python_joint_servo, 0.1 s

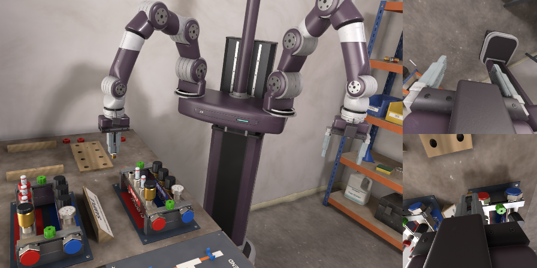R joints 20 22 41 91 -2 26 111, 405 -318 129, 0 -1 -100, -77 63 -1, 12. L joints 52 10 17 125 0 28 -52, 242 416 227, 0 0 -100, 0 -100 0, 94. Torso joints 767. Base. Camera 1235 276 600, -88 -30 -36, -35 93 10
right.servo_j([0.353, 0.378, 0.711, 1.596, -0.029, 0.449, 1.931])
right.gripper.move(0.012)
left.servo_j([0.900, 0.180, 0.290, 2.176, 0.002, 0.496, -0.902])
left.gripper.move(0.094)
torso.move(0.767)
base.move(0.000, 0.000, 0.000)

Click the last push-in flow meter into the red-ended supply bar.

right.servo_j([0.202, 0.388, 0.687, 1.573, 0.012, 0.488, 2.037])
right.gripper.move(0.009)
left.servo_j([0.901, 0.180, 0.290, 2.175, 0.004, 0.497, -0.905])
